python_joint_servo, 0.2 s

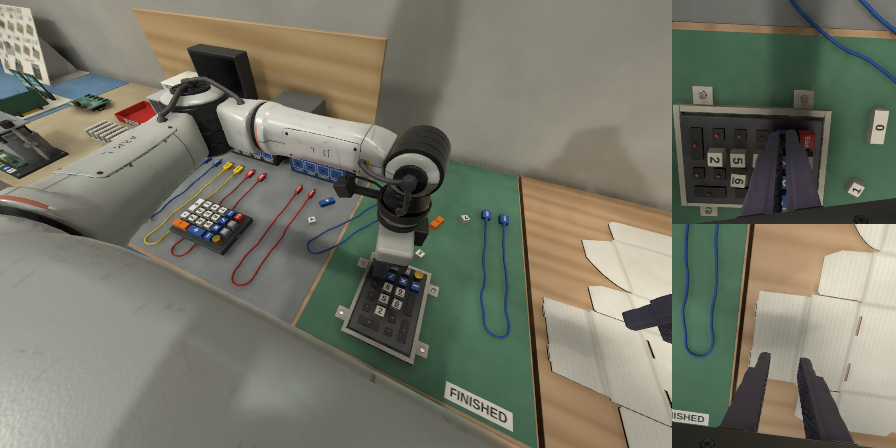R joints 98 71 -87 114 96 -98 43, 398 -335 127, 1 0 -100, 2 -100 0, 30. L joints 85 22 -88 112 -94 92 12, 363 39 47, 0 0 -100, 98 20 0, 5. Torso joints 297. Base. Head 25 52. Camera 137 32 459, 56 26 -79, 42 -91 0
right.servo_j([1.707, 1.231, -1.517, 1.991, 1.683, -1.717, 0.747])
right.gripper.move(0.030)
left.servo_j([1.481, 0.381, -1.531, 1.955, -1.644, 1.609, 0.202])
left.gripper.move(0.005)
torso.move(0.297)
base.move(0.000, 0.000, 0.000)
head.move(0.438, 0.907)

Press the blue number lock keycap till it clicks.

right.servo_j([1.707, 1.227, -1.517, 1.983, 1.683, -1.718, 0.744])
left.servo_j([1.459, 0.379, -1.553, 1.945, -1.671, 1.590, 0.196])
left.gripper.move(0.008)
torso.move(0.296)
